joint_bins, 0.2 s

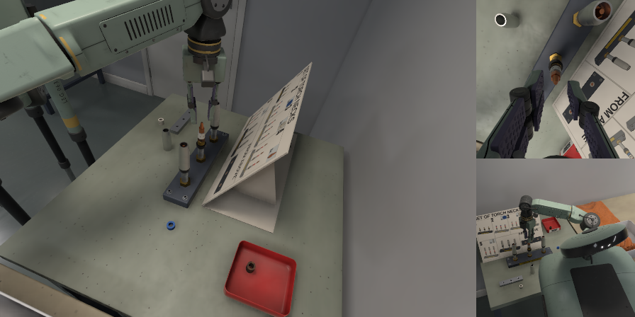R joints 31 115 -72 101 -62 101 126, 630 197 190, 0 0 -100, 76 65 0, 28. Torso joints 618. Base. Camera 899 -192 526, -26 65 -71, 86 49 14

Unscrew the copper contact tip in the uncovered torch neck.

129 126 125 132 126 125 129 60 128 128 128 128
